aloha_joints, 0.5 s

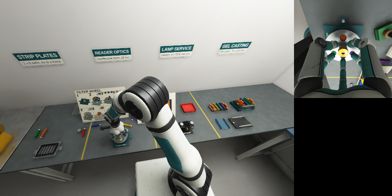R joints -44 31 114 0 35 97, 408 335 927, 0 0 -100, 60 -80 0, 48, tips 0 -32 147, 31 -10 147, 19 26 147, -19 26 146, -31 -9 146. Torso joints 738. Base. Head -8 45. Camera 22 178 1686, 70 -10 -71, -14 -99 0
[-0.764, 0.541, 1.983, 0.002, 0.617, 1.695, 0.30, 0.000, -0.032, 0.147, 0.031, -0.010, 0.147, 0.019, 0.026, 0.147, -0.019, 0.026, 0.146, -0.031, -0.009, 0.146, 0.738, 0.000, 0.000, 0.000, -0.141, 0.785]

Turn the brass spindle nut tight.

[-0.797, 0.357, 2.031, 0.001, 0.754, 1.729, 0.31, 0.000, -0.032, 0.147, 0.031, -0.010, 0.147, 0.019, 0.026, 0.146, -0.019, 0.026, 0.146, -0.030, -0.009, 0.146, 0.738, 0.000, 0.000, 0.000, -0.141, 0.785]
